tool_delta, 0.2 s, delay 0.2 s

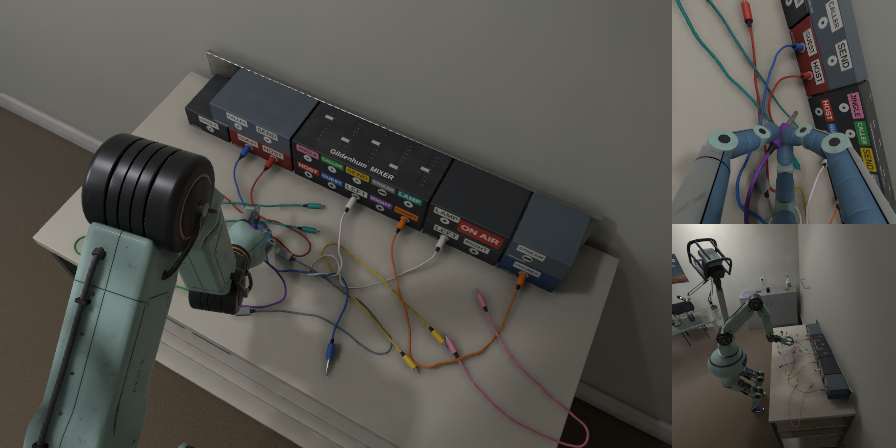R -145 970 583, 10 57 82, 90 -41 17, 6, tips 0 -14 146, 5 3 143, -11 8 146. Base. Camera 1046, 1 86 52, 100 -2 0

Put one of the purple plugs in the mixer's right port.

R445552468476485520494t500507497i498499499m506492496 B500500500
